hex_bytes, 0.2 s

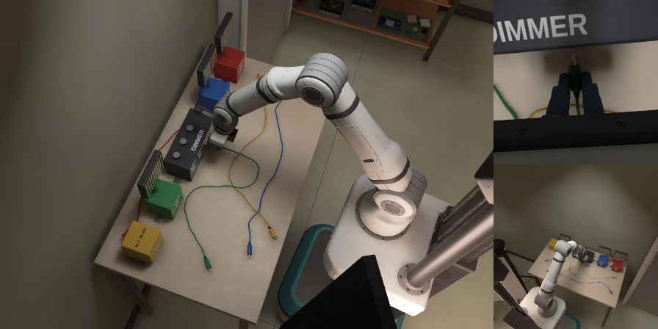R -47 1360 804, -14 99 5, 34 0 94, 13. Base. Camera 1416, 3 88 47, 100 -3 0

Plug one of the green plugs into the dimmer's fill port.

841802806800800800FFF800800800
